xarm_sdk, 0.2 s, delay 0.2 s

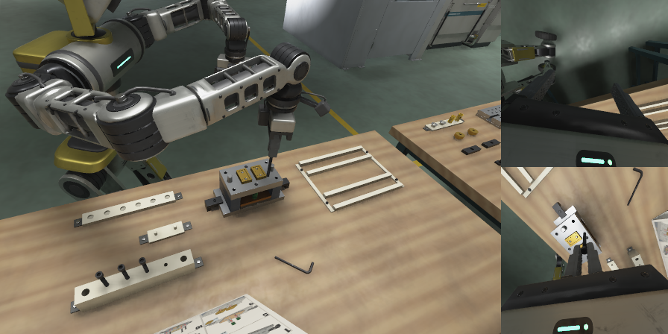R 535 -164 221, -1 0 -100, 15 -99 0, 12. L 381 200 157, 0 0 -100, 100 -3 0, 106. Base. Camera 509 -646 627, -3 71 -70, 99 12 8
right.set_servo_cartesian([534.9, -163.7, 221.3, -180.0, 0.5, 8.4])
right.set_gripper_position(90)
left.set_servo_cartesian([380.8, 199.8, 157.0, 179.8, -0.2, 88.2])
left.set_gripper_position(819)
base.move(0.0, 0.0, 0.0)

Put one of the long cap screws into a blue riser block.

right.set_servo_cartesian([561.0, -133.5, 198.7, -180.3, -0.1, 17.3])
right.set_gripper_position(0)
left.set_servo_cartesian([380.7, 199.7, 157.1, 179.8, -0.2, 88.2])
base.move(0.1, 0.1, 0.0)
